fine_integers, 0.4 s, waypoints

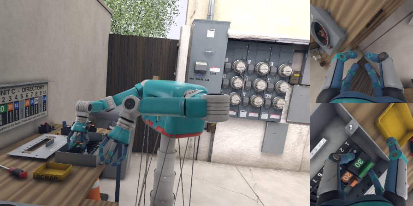R 557 -29 77, 19 26 -95, 86 -52 3, 47, tips 0 -29 122, 76 0 121, 0 32 123, -83 0 119. L 502 391 184, 42 9 -90, -45 -85 -29, 27, tips 0 21 123, 21 0 123, 0 -20 123, -21 0 123. Base. Camera 693 1050 521, -47 -87 -17, -88 46 9
55746,-2852,7690,-25849,-14692,-4460,4700,0,-2887,12216,7561,0,12139,0,3153,12286,-8333,0,11864,50186,39081,18408,-27776,7612,-5676,2738,0,2065,12335,2080,0,12321,0,-2013,12284,-2081,0,12321,0,0,0

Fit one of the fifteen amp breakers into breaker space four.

55732,-2802,9002,-25852,-14690,-4442,5120,0,-3185,12315,9423,0,11001,0,3185,12281,-9366,0,11086,50203,39073,18401,-27773,7613,-5683,2825,0,2128,12261,2065,0,12280,0,-2047,12296,-2066,0,12279,18,0,0
